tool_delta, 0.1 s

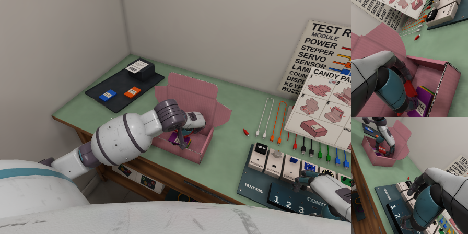R 379 593 238, 2 98 21, -19 -21 96, 60, tips 21 18 153, 30 98 155, 5 98 154. L 62 686 566, -15 95 29, -85 3 -53, 49, tips 22 -22 153, 30 -92 155, 6 -90 154. Base. Camera 1558, 1 72 69, 100 -1 0

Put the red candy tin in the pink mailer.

R500500500500500500501t500500500i500500500m500499500 L505505499492500485485t501486498i500510499m500504499
